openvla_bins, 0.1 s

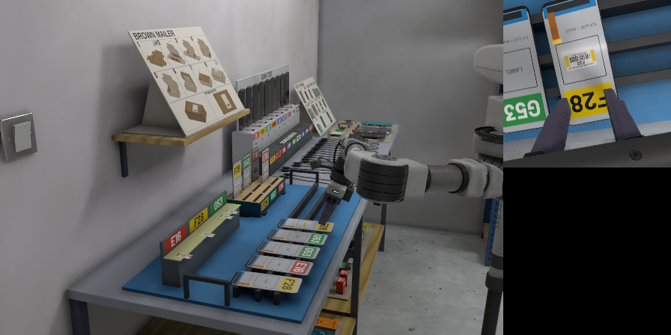R 208 143 1499, -31 88 36, 29 -27 92, 40. Camera 632, -1 -96 -28

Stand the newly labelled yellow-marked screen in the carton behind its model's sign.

132 129 127 131 126 135 169
